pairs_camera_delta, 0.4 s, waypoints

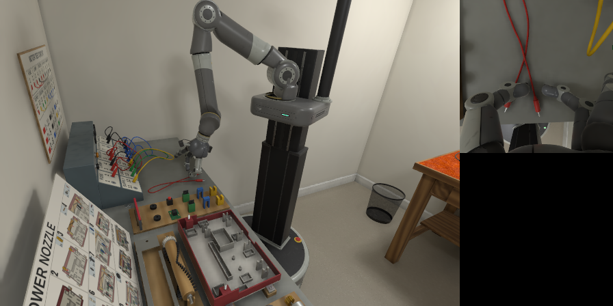R -196 89 1145, -40 86 32, -44 -48 76, 21, tips 0 -24 158, 30 124 157, 0 20 160, -30 125 157. Base. Camera 609, 6 -90 -43

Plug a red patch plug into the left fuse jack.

position x=+11 y=-17 z=-15 rotation rx=+4.5 ry=+8.5 rz=-7.2 grip=-2 thumb thumb_x=+0 thumb_y=+2 thumb_z=+0 index index_x=+0 index_y=+0 index_z=+0 middle middle_x=+0 middle_y=+0 middle_z=+0 ring ring_x=+0 ring_y=+0 ring_z=-1 | base forward=+0 left=+0 turn_left=+0.0
